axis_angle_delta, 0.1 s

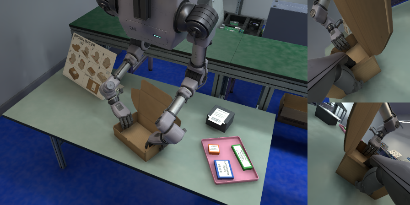R 121 -103 28, 4 17 -98, 20 96 17, 4, tips 13 42 122, 22 61 123, 5 61 126, -12 62 121, -33 72 109. L 166 136 28, 0 0 -100, 20 98 0, 6, tips 13 -36 123, 21 -56 124, 5 -58 124, -12 -61 121, -36 -85 110. Base. Camera 948 609 1112, -64 -41 -65, -56 83 1

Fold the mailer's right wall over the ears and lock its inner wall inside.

right position: 0.1 0.2 0.0; rotation: 0.85 -0.27 -0.44 0.2; gripper: 0.0; thumb: 0.5 3.0 -1.8; index: -0.1 -0.7 -0.2; middle: 0.0 -0.8 -0.3; ring: 0.0 -0.3 -0.1; little: 0.0 -0.1 0.0
left position: -0.1 -0.2 0.0; rotation: -0.91 0.10 0.41 1.2; gripper: 0.0; thumb: 0.4 -3.2 -1.6; index: -0.1 1.4 -0.6; middle: 0.0 0.4 -0.2; ring: 0.0 0.3 -0.1; little: 0.0 0.1 0.0
base: 0.0 0.0 0.0
